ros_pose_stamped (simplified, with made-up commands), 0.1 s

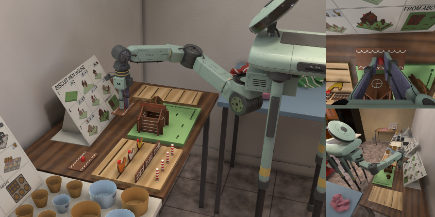R 774 91 109, 0 0 -100, 2 -100 0, 16. Base. Camera 57 1610 926, 29 -85 -45, -95 -33 1
pose: {position: {x: 0.7736, y: 0.0906, z: 0.1094}, orientation: {x: -1.000, y: -0.009, z: -0.001, w: 0.002}}
gripper: {position: 0.0164}
base: {forward: 0.0000, left: 0.0000, turn_left: 0.000}

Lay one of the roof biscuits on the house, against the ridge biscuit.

pose: {position: {x: 0.7660, y: 0.0880, z: 0.1504}, orientation: {x: -0.999, y: -0.036, z: -0.011, w: 0.002}}
gripper: {position: 0.0161}
base: {forward: -0.0001, left: -0.0001, turn_left: 0.000}
